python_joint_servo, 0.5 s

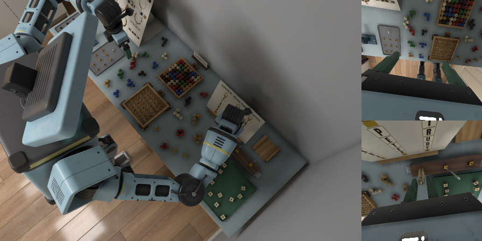R joints 70 38 -50 77 60 -99 16, 552 -324 115, 0 0 -100, 19 -98 0, 23. L joints 107 47 -79 122 98 -100 75, 382 193 292, 0 0 -100, 0 -100 0, 110. Torso joints 487. Base. Camera 215 -527 1310, 17 29 -94, 82 -57 -3
right.servo_j([1.227, 0.663, -0.868, 1.343, 1.046, -1.733, 0.281])
right.gripper.move(0.023)
left.servo_j([1.861, 0.827, -1.376, 2.126, 1.707, -1.745, 1.314])
left.gripper.move(0.110)
torso.move(0.487)
base.move(0.000, 0.000, 0.000)

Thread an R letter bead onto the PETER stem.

right.servo_j([1.128, 0.823, -0.826, 1.518, 1.102, -1.720, 0.206])
left.servo_j([1.861, 0.826, -1.376, 2.124, 1.707, -1.745, 1.314])
